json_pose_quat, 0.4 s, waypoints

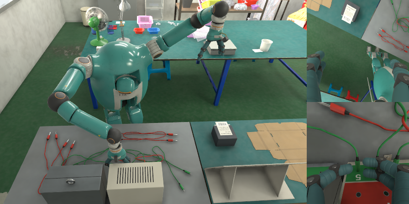R 545 -225 73, 8 -2 -100, 39 92 1, 17, tips 0 -18 130, 12 16 131, -12 16 131. L 398 382 521, 0 0 -100, 0 -100 0, 126, tips 0 75 145, 12 -74 147, -12 -74 147. Base. Camera 1158 -351 1052, -67 35 -65, 45 89 2
{"right": {"position": [0.545, -0.225, 0.073], "rotation": [0.041, 0.196, 0.980, -0.003], "gripper": 0.017, "thumb": [0.000, -0.018, 0.130], "index": [0.012, 0.016, 0.131], "middle": [-0.012, 0.016, 0.131]}, "left": {"position": [0.398, 0.382, 0.521], "rotation": [0.000, 1.000, 0.000, 0.001], "gripper": 0.126, "thumb": [0.000, 0.075, 0.145], "index": [0.012, -0.074, 0.147], "middle": [-0.012, -0.074, 0.147]}, "base": [0.000, 0.000, 0.000]}

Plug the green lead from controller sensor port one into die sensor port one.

{"right": {"position": [0.483, -0.201, 0.167], "rotation": [0.041, 0.196, 0.980, -0.004], "gripper": 0.016, "thumb": [0.000, -0.017, 0.130], "middle": [-0.012, 0.017, 0.131]}, "left": {"position": [0.397, 0.382, 0.522]}}
